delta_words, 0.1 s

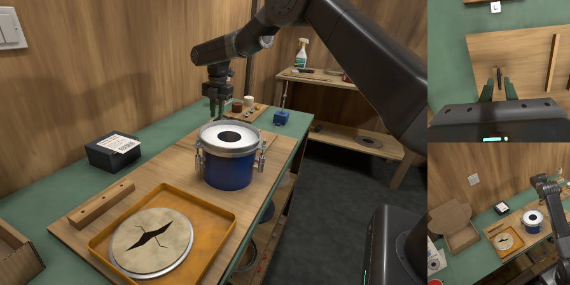R 18 342 823, 0 100 0, 86 0 -51, 23. Base. Camera 1230, 1 49 87, 100 -2 0

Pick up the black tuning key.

R down 9 tipaway 0
